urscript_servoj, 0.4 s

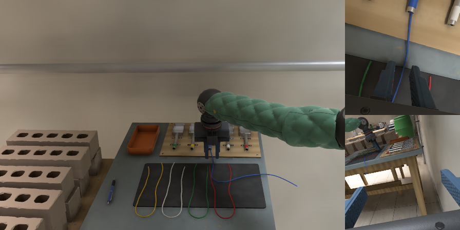R joints -26 13 -11 121 88 -41 100, 474 -51 931, 56 83 -7, 83 -56 -3, 110. L joints 13 55 -17 79 65 -72 142, 712 681 857, 19 -14 -97, -59 -80 0, 23. Torso joints 901. Camera -308 1452 1544, 79 -48 -39, -54 -84 -5
servoj([-0.4524, 0.2285, -0.1882, 2.1094, 1.5297, -0.7114, 1.7487]) # right
rq_move(0) # right
servoj([0.2262, 0.9614, -0.2999, 1.3794, 1.1300, -1.2506, 2.4847]) # left
rq_move(202) # left
set_torso([0.901])

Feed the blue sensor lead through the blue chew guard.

servoj([0.2324, 0.9555, -0.3304, 1.3595, 1.1032, -1.2674, 2.4573]) # left
rq_move(217) # left
